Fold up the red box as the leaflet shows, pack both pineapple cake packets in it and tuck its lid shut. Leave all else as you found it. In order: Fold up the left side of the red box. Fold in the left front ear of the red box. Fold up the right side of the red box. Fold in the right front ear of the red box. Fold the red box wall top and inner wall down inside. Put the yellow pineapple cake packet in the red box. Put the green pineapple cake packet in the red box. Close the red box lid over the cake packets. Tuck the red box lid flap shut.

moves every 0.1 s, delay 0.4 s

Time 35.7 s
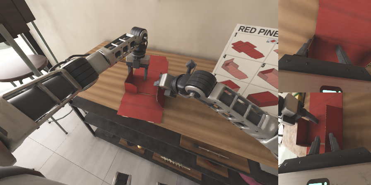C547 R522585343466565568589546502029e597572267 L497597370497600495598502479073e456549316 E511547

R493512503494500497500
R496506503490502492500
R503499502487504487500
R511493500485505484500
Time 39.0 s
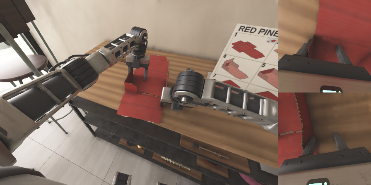C547 R535595324510590543597500476056e597559277 L497597370497600495598502480073e456549316 E511547

R495501526
R499502526500500500489
R503502525
R507501524500500501487
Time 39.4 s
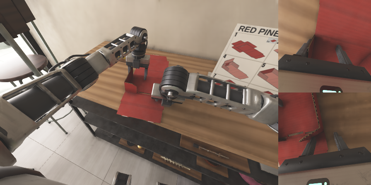C547 R528595329511590543597500476055e590556283 L497597370497600495598501480073e456549316 E511547

R509501519
R507501516501500501489
R507502511
R505501509
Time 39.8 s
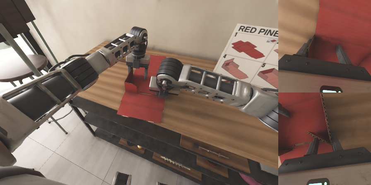C547 R528595339511590542597499476028e587554286 L497597370498600495598501480073e456549316 E511547

R504502507
hold
R500502501
R498502500500500500515
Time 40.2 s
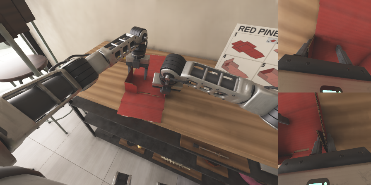C547 R530595344510590542597500477016e587553286 L497597370497600495598502480073e456549316 E511547

R495501501
R495500502499500500507
R498496508
R502490513
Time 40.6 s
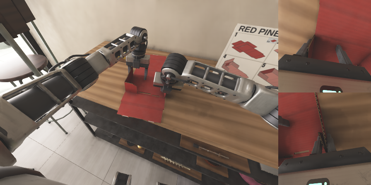C547 R531595345510590543597500476015e588553286 L497597370498600495598501480073e456549316 E511547

R503479513
R502470509500499500500
R498465500500493499500
R493466490500486499505
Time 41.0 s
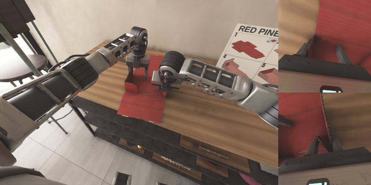C547 R530593346510590543597500477037e586553287 L497597370498600495598501480073e456549316 E511547

R486475478501477499500
R480487469501471498508
R478497464502469497500
R477503462504468497505
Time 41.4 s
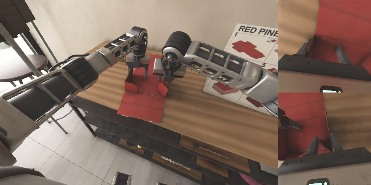C547 R529579347508590544599499484037e586546289 L497597370498600495598501480073e456549316 E511547

R477509461505469497500
R477512462506469497505
R477515463508469497500
R479518464509470497505
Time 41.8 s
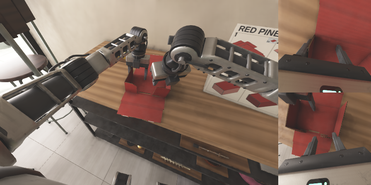C547 R522574335494588546598496520047e591544287 L497597370498600495598501480073e456549316 E511547

R480521465510470497500
R481524467511471496505
R482529469512471496500
R484533473513473497504e506516488
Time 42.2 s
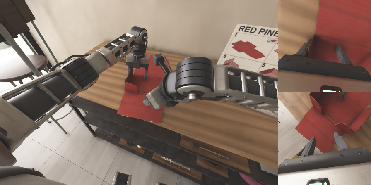C547 R511579315474583549574485565062e595547284 L497597370498600495598501480073e456549316 E511547

R488537479511478498500e506518487
R491539484508485499500e503520487
R495533492504492500500
R499523498501497500500
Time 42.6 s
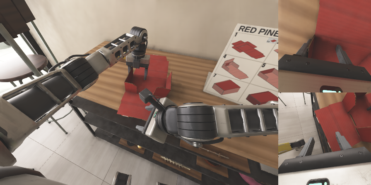C547 R503588302459578548543470585067e597553280 L497597370498600495598501480073e456549316 E511547

R500519501e501528479
R500515502e500537470
R502509502e500527476
Re500512488
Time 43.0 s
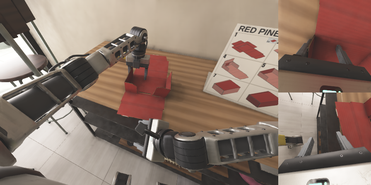C547 R499604294449572547521458588071e599561275 L497597370498600495598501480073e456549316 E511547

R501502502
hold
hold
hold
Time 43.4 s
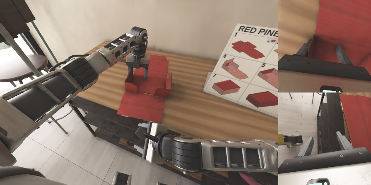C547 R499609295449572547521458588071e599572265 L497597370498600495598501480073e456549316 E511547

hold
hold
R500501503
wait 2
R500500502
R499500504
R497500507
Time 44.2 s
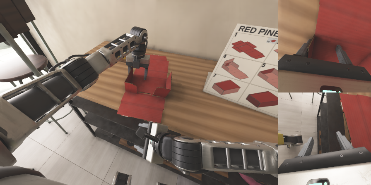C547 R499609295449572547521458588071e599573264 L497597370498600495598501480073e456549316 E511547

R496497509
R496492510
R497485508
R499477506
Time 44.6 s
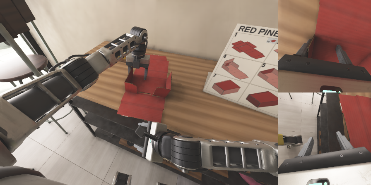C547 R499609296449572547521458588071e599573265 L497597370498600495598501480073e456549316 E511547

R501473507
R502472507
R504472509501499500500
R506472512502499500500e505479511
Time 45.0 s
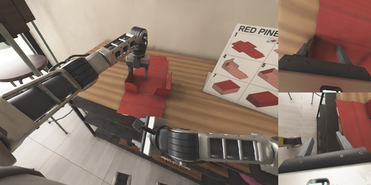C547 R497604298449572547521458588070e597572268 L497597370498600496598501480073e456549316 E511547

R508474516503500500500
R510476520505500500500
R512479522506500501500
R514481524506499501500
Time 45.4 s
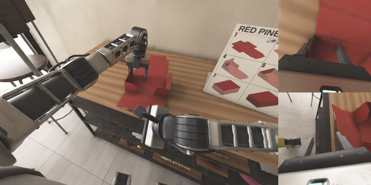C547 R498591301449572547520457588070e597566273 L497597370498600496598501480073e456549316 E511547

R514484526505499502500
R514487527504498503500
R515490528504498504500
R515493528503497505500
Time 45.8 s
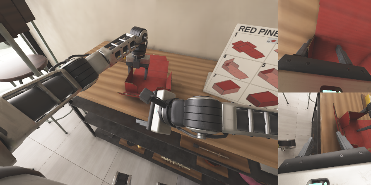C547 R501582307448568551520451585070e600559275 L498597370498600496598501480074e456549316 E511547

R513496527503495507500
R511500526504494509500
R509503522505492512500
R507504518505491513500e511494488
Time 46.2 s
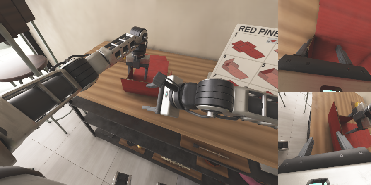C547 R507575318443562554519446582070e606554271 L498597370498600496598501480074e456549316 E511547

R505504513504491513500e508493492
R504504510503492513500e505498494
R503504509502492512500e500510494
R503505509502493511500
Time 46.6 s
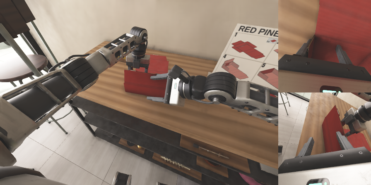C547 R511574328428549550518443580070e612553265 L497597370498600496598501480073e456549316 E511547

R501505509502493511500
R499506510502493510500
R496507510502493510500
R492508511502493509500
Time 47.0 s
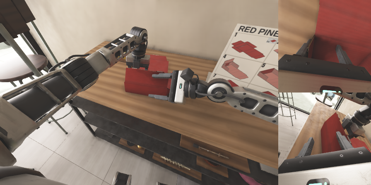C547 R512575331415532542518443580070e614553263 L497597370498600496598501480074e456550316 E511547

R492508510501494508500
R493507508500495506500
R495506506500497504500
hold
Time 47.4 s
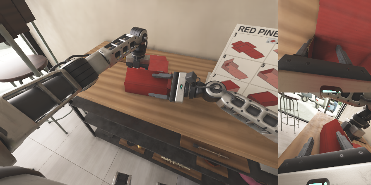C547 R511576335408516534519442579070e608568259 L497597370498600496598501480073e456549316 E511547

R499503503
hold
hold
hold
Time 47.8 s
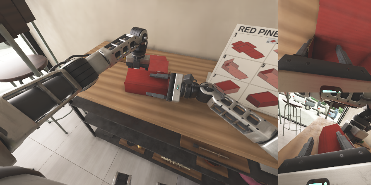C547 R509578337405508529519442579070e601575261 L498597370498600496598501480073e456549316 E511547

R500503503497499500500
R500503505495499500487
R500503507493500501500
R500503509491500501491
R501504510489500501500
R502505511487499502494
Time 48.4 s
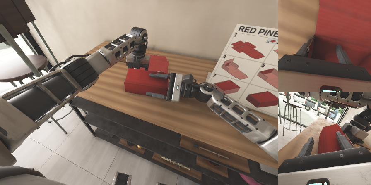C547 R509578337405508529519443580070e600575261 L498597370498600496598501480073e456549316 E511547

R502508510485499503500
R502510509485499503500
R501511507486499503500
R501512507488499502500
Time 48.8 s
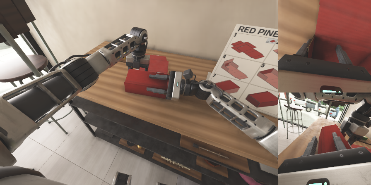C547 R509577339404508528521451585048e600574263 L497597371498600496598502480074e456549316 E511547

R501512505493499501500
R501511505497499501500
hold
hold
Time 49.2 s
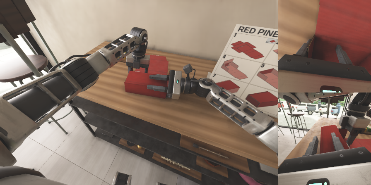C546 R510578342404510526523473593042e599572266 L498597371498600496598502481074e456550316 E511547

hold
R500509504
R501508504
R502507504
